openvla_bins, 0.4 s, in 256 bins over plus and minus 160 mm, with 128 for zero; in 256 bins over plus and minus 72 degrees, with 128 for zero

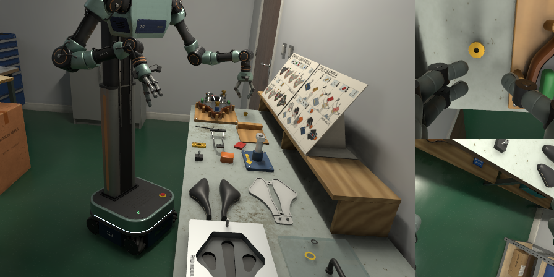R -228 -166 1286, 36 93 -1, 39 -16 -91, 126, tips 0 -75 146, 12 74 147, -12 74 147. L 219 -256 1847, -1 93 37, -100 -2 4, 33, tips 0 26 145, 12 -24 147, -12 -24 147. Base. Camera 557, 9 -92 -38

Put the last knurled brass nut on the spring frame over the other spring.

128 128 128 128 128 128 255 128 128 128 128 128 128 128 128 128 140 166 140 130 100 124 68 128 128 128 128 128 128 128 128 128 128 128 128
